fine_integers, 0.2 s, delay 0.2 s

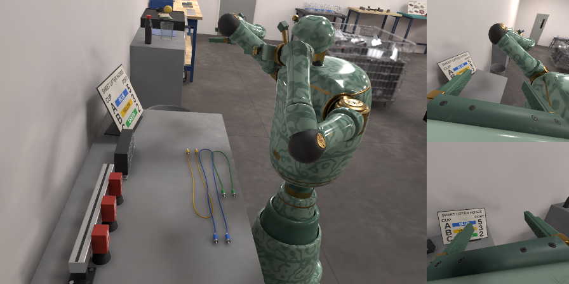R 286 -582 461, 83 -53 -16, -49 -84 25, 110. L 288 -9 527, 9 -97 -24, -99 -6 -12, 110. Base. Camera 808 1078 813, -29 -83 -48, -96 27 10
28634,-58230,46100,20394,-3297,16065,11000,28806,-918,52691,13974,-14418,12229,11000,0,0,0

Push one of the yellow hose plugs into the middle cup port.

28644,-58361,46048,20398,-3307,16076,11000,28787,-1062,52688,13979,-14432,12228,11000,3950,-8249,-1255
